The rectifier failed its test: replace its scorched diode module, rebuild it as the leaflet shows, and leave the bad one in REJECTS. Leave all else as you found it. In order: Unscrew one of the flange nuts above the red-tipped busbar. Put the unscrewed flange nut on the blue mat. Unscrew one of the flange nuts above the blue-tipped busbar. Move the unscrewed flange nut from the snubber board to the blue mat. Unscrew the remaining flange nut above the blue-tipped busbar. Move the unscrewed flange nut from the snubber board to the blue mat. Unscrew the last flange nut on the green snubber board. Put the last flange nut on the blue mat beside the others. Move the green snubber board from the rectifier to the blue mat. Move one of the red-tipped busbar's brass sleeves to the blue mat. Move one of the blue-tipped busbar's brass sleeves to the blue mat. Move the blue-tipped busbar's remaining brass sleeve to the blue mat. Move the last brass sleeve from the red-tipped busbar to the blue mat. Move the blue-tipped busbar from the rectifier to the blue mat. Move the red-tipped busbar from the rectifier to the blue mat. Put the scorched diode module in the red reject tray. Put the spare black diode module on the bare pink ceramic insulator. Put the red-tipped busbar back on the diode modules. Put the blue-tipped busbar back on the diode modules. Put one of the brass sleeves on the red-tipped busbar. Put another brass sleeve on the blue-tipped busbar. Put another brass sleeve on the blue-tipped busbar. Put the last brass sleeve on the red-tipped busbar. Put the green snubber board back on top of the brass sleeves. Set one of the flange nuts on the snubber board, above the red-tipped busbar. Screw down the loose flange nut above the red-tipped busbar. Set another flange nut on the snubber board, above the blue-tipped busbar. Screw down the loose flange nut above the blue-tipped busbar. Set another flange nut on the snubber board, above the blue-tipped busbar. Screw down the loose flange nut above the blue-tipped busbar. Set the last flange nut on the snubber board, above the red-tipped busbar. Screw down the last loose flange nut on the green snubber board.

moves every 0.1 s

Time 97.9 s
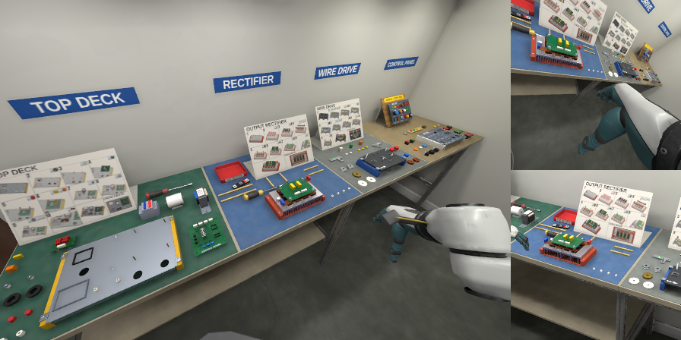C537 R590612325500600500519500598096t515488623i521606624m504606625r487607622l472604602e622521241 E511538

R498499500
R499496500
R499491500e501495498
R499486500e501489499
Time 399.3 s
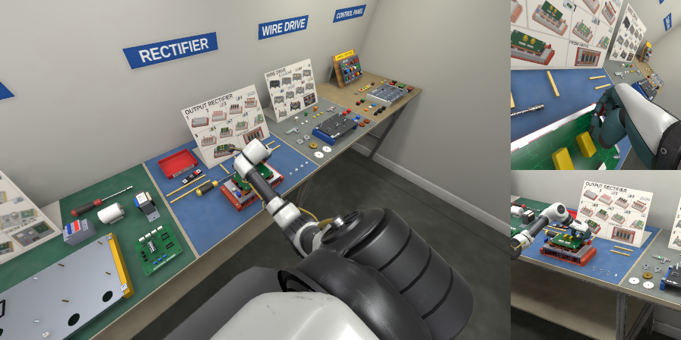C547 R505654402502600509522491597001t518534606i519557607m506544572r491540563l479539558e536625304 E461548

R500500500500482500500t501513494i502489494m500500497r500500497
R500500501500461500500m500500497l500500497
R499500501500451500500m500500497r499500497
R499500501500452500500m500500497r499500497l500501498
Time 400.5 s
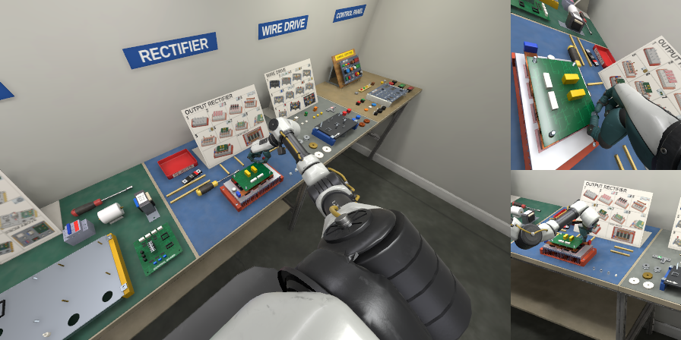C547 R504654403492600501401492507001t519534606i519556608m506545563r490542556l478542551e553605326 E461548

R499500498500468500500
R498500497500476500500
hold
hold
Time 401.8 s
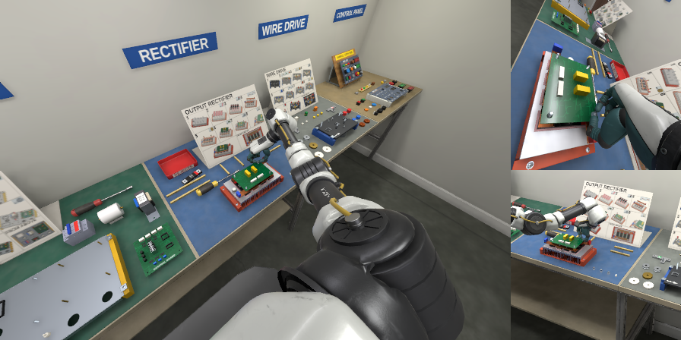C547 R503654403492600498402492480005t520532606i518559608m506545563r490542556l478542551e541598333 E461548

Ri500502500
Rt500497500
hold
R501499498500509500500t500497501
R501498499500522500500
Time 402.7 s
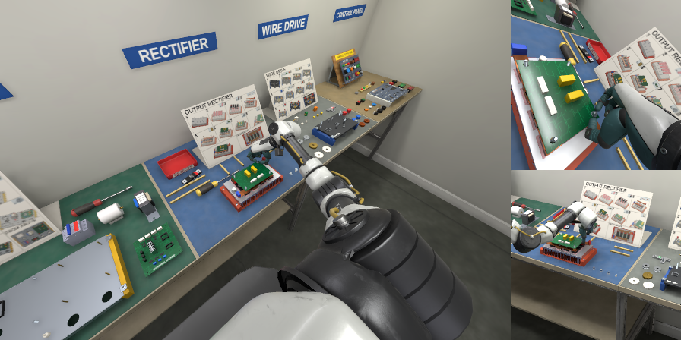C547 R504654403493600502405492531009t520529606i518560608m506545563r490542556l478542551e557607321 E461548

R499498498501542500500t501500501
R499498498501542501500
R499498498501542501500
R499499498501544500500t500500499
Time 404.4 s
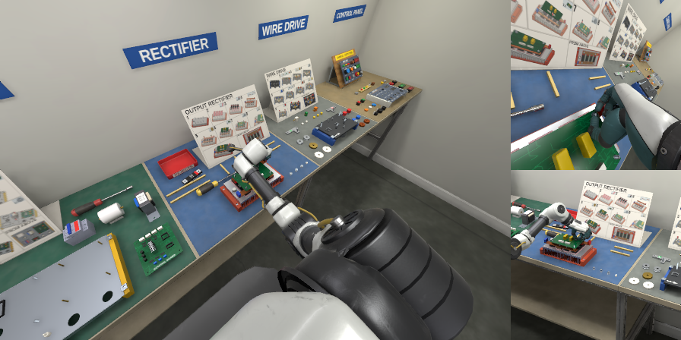C547 R505654402502600509522491597002t518534606i518559608m506543573r490540565l479539559e536625304 E461548

Rt500498500i501495500l500500501
Rt500498500i500499500
Rt500503498i501497498m500500499r500500499l500500499
R500500499500493500500m500500497r500500498l500500498
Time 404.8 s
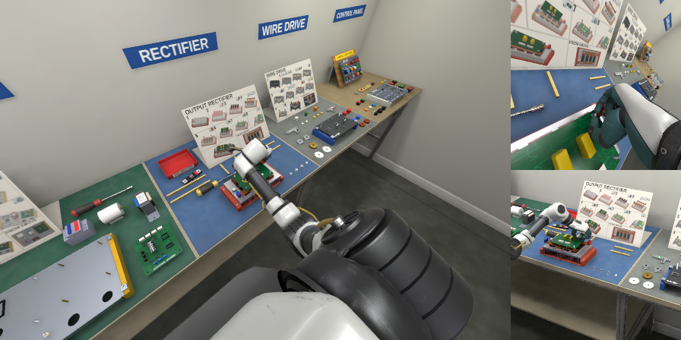C547 R505654402502600509522491597002t518533606i519556608m506543574r490540566l479539559e536624304 E461548

R500500499500473500500t500505498i500497498r500500497l500500497
R500500501500456500500t500505498i500496498m500500497r500500497
R500500501500451500500i501495498m500500497l500501498
R500500501500452500500t500506498m500500497r500501498l500501498
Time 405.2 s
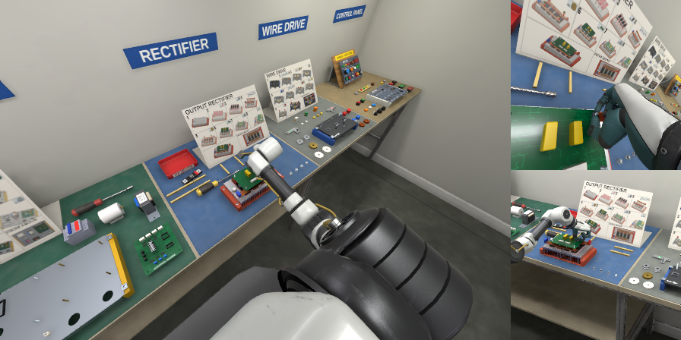C547 R505654403498600508472492596001t518534606i519556607m506543570r490540562l479539556e551621307 E461548

R499500500500454500500t500507497i501494497m500500497
R498500500500456500500i501493497m500501498r499501498l500500498
R498500500499457500500t501508497m500501498r499501498
R499500500499457500500
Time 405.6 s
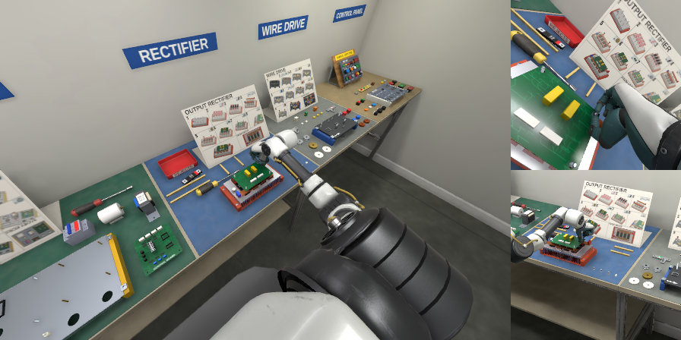C547 R504654403495600505421493560001t518534606i519556607m506544567r490542560l478540554e560612315 E461548

R499500500500457501500t501509495i501491496m500500498r500501498l500501499
R499500499500459501500
R499500499500463501500t501511495i502490496l501501499
R499500499500467501500
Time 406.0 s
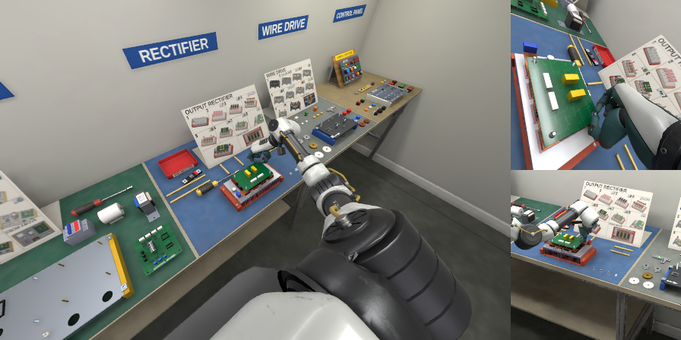C547 R504654403492600501401492508001t518535606i519556607m506544565r490542558l478541553e552604327 E461548

R499500499500470500500t501512494i502489495m500501499r500500498l500500499
R499500498500481500500
R499500498
Ri502489494m500500498r500501499l500501499
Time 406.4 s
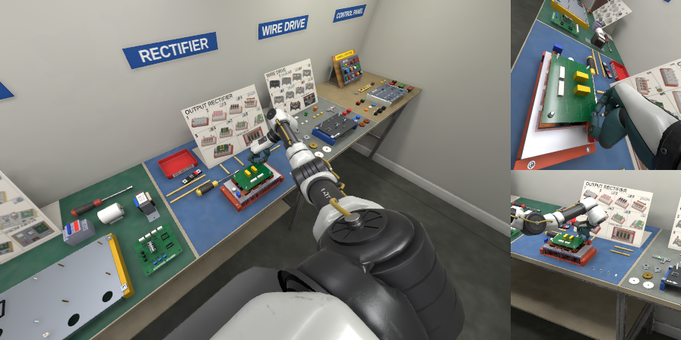C547 R504654403492600498402491480001t518535606i519556607m507545564r490542557l478541552e541598334 E461548

hold
Rt501509495i501492496m500500499
Rt500503499i500497499m500500501r500499500l500499500
Rt500499500i500501500l500499501
Rt500496501i499504500
Rt500496500
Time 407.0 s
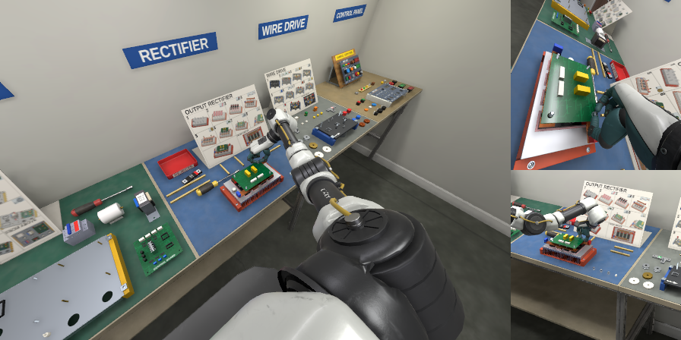C547 R503654403492600498402492480004t518533606i518559607m507545564r490542556l478541552e541598333 E461548

hold
Rt500497500i500501500
Rt499497501
R500499499500503500500t499497501
R501498499500513500500
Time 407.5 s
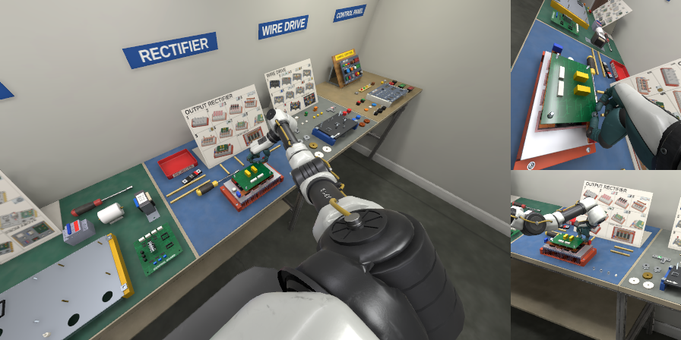C547 R503654403492600498402492482007t518531605i518560607m507545564r490542556l478541552e541598333 E461548

R502498499500524500500t499497501
R502497498500530500500
R500496497501533501500
R500497498501538501500t500500501
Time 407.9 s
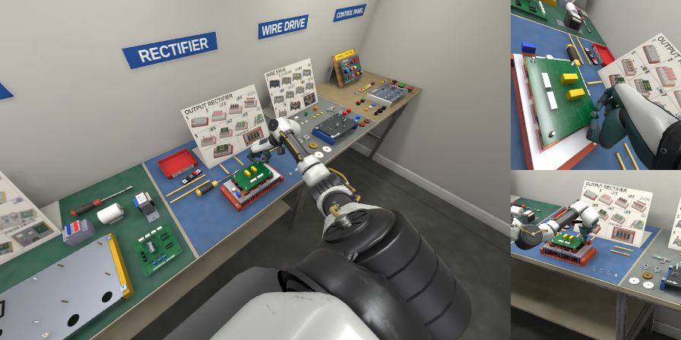C547 R504654403493600501403493522010t517528606i518560607m507545564r490542556l478541552e555606323 E461548

R500498498501541500500t500503499i499502500m500499503r500499502l501500501
R499498498501542500500i500502500
R499498498501542501500t501502500l500500502
R500498499501543501500m500500504r500500503
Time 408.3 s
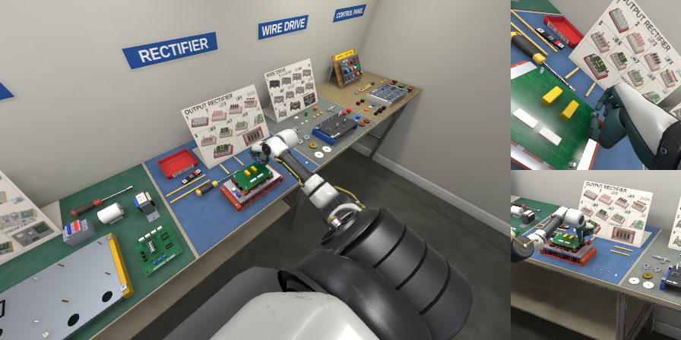C547 R504653403494600506431492572007t517531606i518562607m506544567r490541558l478541553e561614312 E461548

R500499498501544500500m500500506r500500504l501498503
R499499498501546499500l501498503
R499500498500550499500m500500504l501499502
R500501498500551499500r500500502l500500502
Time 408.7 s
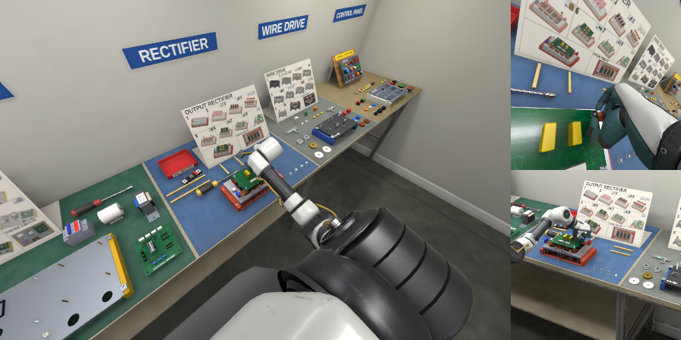C547 R505654402498600508491492599007t518531606i518562607m507544573r490541562l478539556e546623305 E461548

R499500498500535498500r500500502
R499500499500515498500r500500502l500500502
R500500499t499500500r500500502
Rl501500501
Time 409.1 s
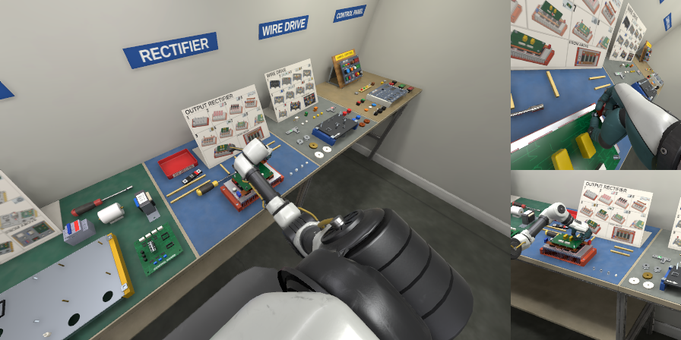C547 R505654402502600509522491597006t518532606i518562608m507544574r490541565l478539558e536625304 E461548

Rr500499501l501500501
Rt500499501
Rt500504501i500495500
hold
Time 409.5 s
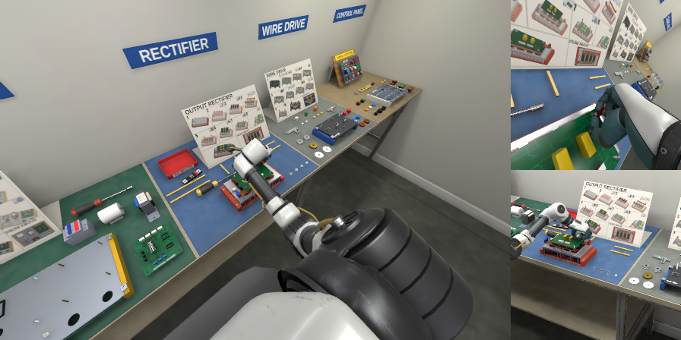C547 R505654402502600508522491597003t517534606i518560608m507544574r490540566l479539559e536625304 E461548

Ri500495500
Rt500498500i500495500
Rt500499499i500498499
Rt501502498i501497498m500500499r500500498l500500499
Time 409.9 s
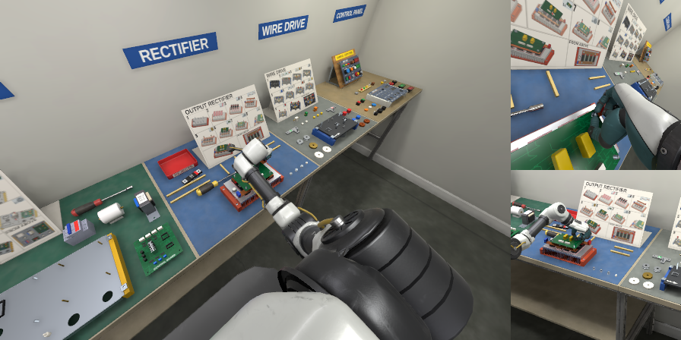C547 R505654402502600508522491597002t518533606i519557608m507544574r490540566l479539559e536624304 E461548

R500500499500490500500m500500497l500500498
R499500500500469500500t500505499i500497499r500500497
R499500501500454500500i500496498m500500497l500500498
R500500501500450500500t500505498i501495498m500500498r500501498l500501498
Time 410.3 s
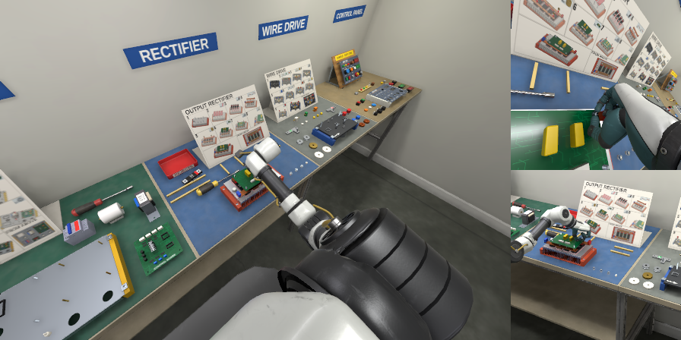C547 R505654403499600508477492597002t518534606i518558608m507544570r490540563l479539557e547623306 E461548

R499500501499452501500t500506498i501494497m500500498r500501498
R499500500499454501500
R498500500500456501500t500507497i502492496m500500498r500501498l500500498
R498500499500457500500
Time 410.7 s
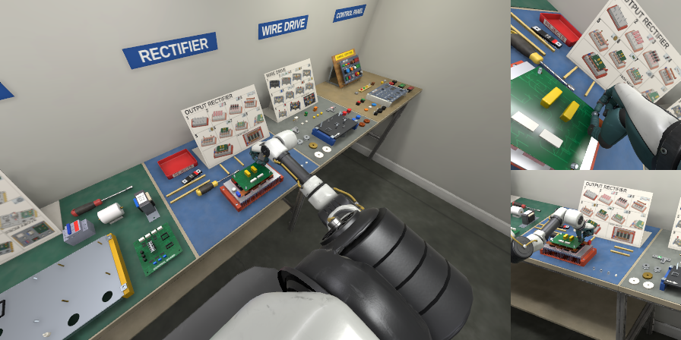C547 R504654403494600505423492563001t518535606i519558608m507544568r490541560l478540555e560614313 E461548

R498500499500457500500
R498500499499458501500t500508496i501490495m500500498r500500498l500501499
R498499499499461501500
R499499498500465501500t499507497i501491495m500500498l500501499
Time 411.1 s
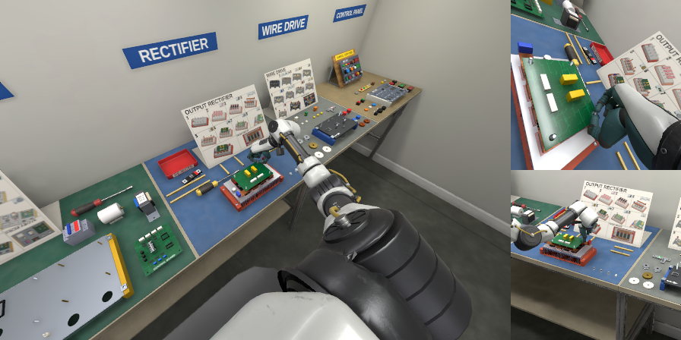C547 R504654403492600501401492511000t519535605i518557608m507544566r490542558l478541553e554606324 E461548

R499499498500467501500t499503499i501494497
R499499498500473500500t499502500i501496498m500500501r500500501l501499501
R499499497500484500500m500500503r500500502l501499502
hold
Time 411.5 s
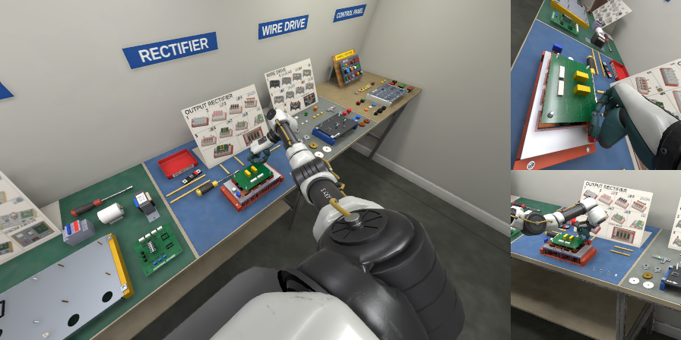C547 R503654402492600498402491480000t518535606i519557608m507544567r490542560l479540554e541598333 E461548

hold
Rm500500501r500500501l500500501
R500499498t500501500i500498499
Rt500499500i500501500m500500499r500500499l500500499
Rt500497501i500503500m500500499r500500499l500500499
Rt500496500i500504500
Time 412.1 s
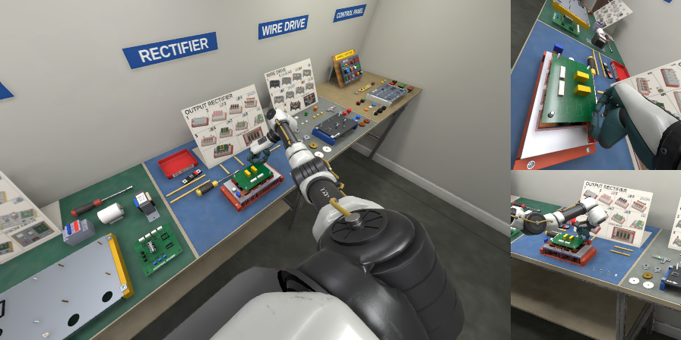C547 R503654402492600498402492480002t518534606i519559608m507544568r491542560l478540554e541598333 E461548

hold
hold
hold
R502499499500501500500t501498500
R502499499500510500500
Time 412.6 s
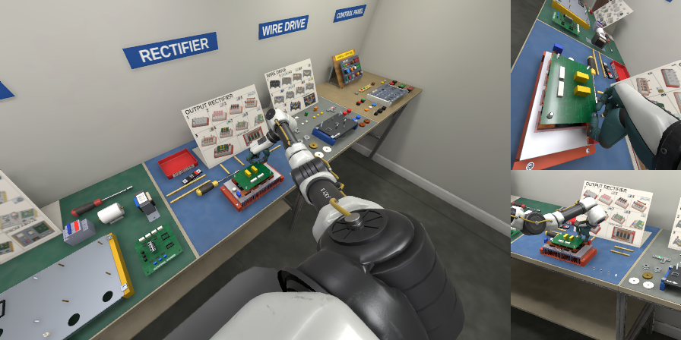C547 R503654402492600499402492480005t518532606i518561608m507544568r491542560l478540554e541598333 E461548

R503498500500522500500t501497500
R503497499500529501500t500497500
R502496498500533501500
R502496497500538500500
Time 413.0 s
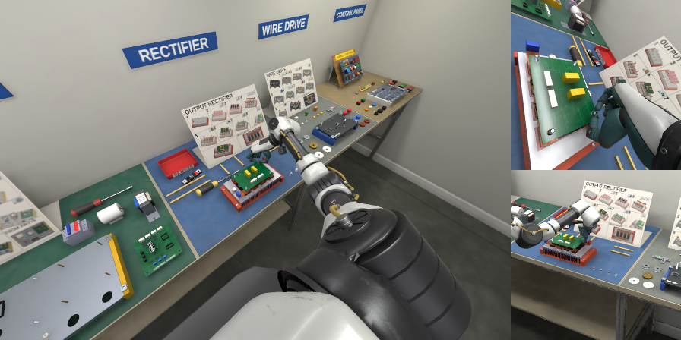C547 R504654403493600501402493517007t519530605i519561608m507544568r491542560l478540554e554606324 E461548

R500497498501541500500
R499497498501542501500t499502501i499501500m500500503r500500502l500500502
R498497498501542501500m500500505l500499504
R499498498501543501500m500500505
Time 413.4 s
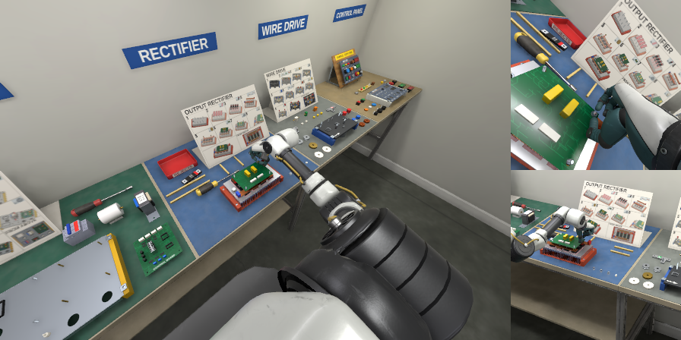C547 R504653403495600505428493569007t518531606i518562608m507544570r491541561l478540556e561613313 E461548

R499499498501543500500m499500502r499500502
R500499499501545499500m499500502l501500501
R500499499501549499500r500500502l501500501
R500500498501552499500r500500502
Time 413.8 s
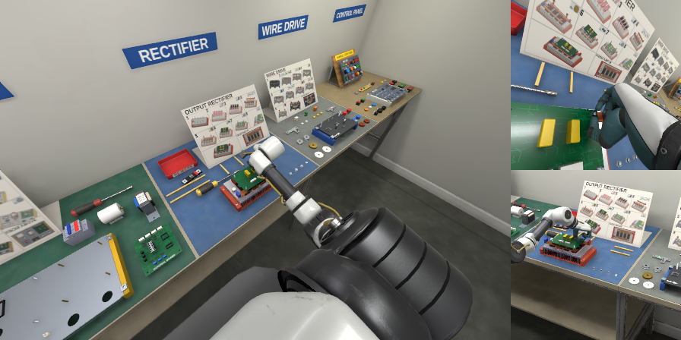C547 R505654403498600508485492599006t518532606i518562608m506544574r490541564l479539559e548623305 E461548

R498500497501541499500m500500501l500500501
R498500498500520499500r500499501
Rr500499501
hold
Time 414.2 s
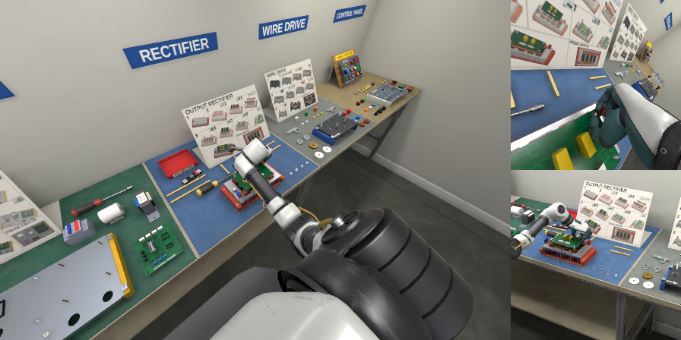C547 R505654402502600508522492597006t517532606i518563608m506543574r490541565l478539560e537624304 E461548

Rt500500501i500499500
Rt500504501i501495500
hold
Rt500504500i501495500
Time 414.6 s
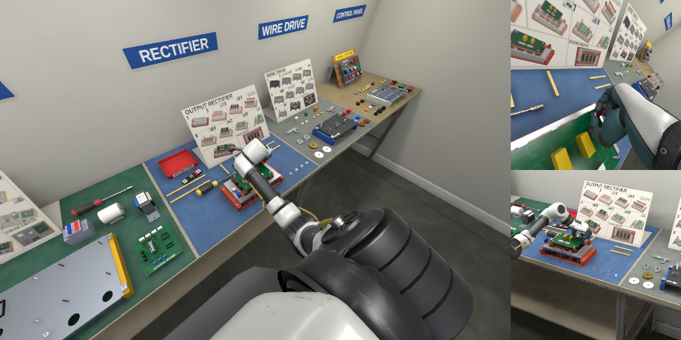C547 R505654402502600508522492597002t518534607i519559608m506543574r490540566l478539560e536624304 E461548

Rt500498500i500495500
Rt500498499i500499499
Rt501504497i501495496m500500498r500500499l500500499
Rt501509495i502492494m500500497r500500497l501500497
